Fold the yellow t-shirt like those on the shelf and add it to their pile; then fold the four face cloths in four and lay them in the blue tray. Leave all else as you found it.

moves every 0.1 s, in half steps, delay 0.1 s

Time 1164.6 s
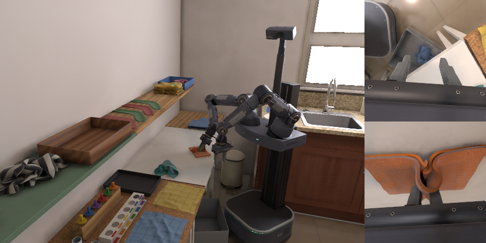C519 R534733735451586484529499404012e564650815 L561706635500600500414500448055e617592630

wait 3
R502464504e493466499
R500424504e491430504
R498400505e494412502
R500398504e502412506
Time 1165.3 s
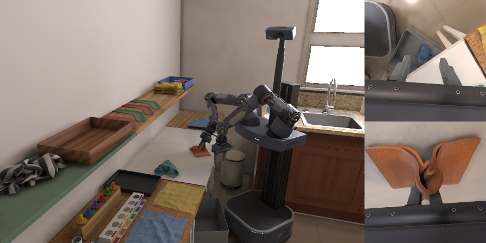C519 R534723735451586484529499404012e563639816 L561706635500600500414500448055e617592630

R500402504e508412503
R499404509e516406502
R501408528501506502500
R503414549501510502500
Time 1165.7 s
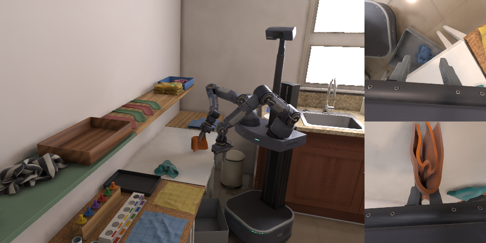C519 R533703737451586485529500404012e566619818 L561706635500600500414500448055e617592631

R504418561500512500500
R504420561500512500500
R504420561500514500500e590394512
R504418561500514500500e598394501
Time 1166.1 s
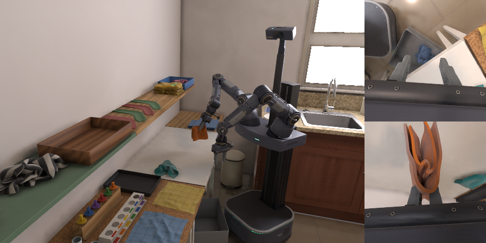C519 R534687749450586489521500402012e584599824 L561706635500600500414500448055e617592630

R503418562500514500500e606402494
R503418564500514500500e611418490
R505418563500514500500e609442495
R504420561501514502500e599476508
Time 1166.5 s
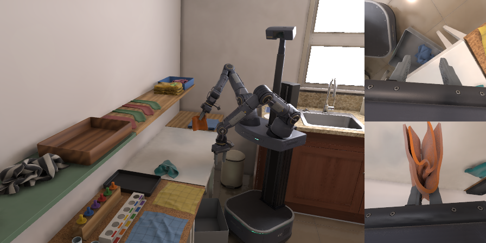C519 R534670762449586494512500401011e606581822 L561706635500600500414500448055e617592630

R505418563501514502500e589504521
R503418564500514500500e576520526
R504418566500514500500e565526525
R503418564500514500500e554524520
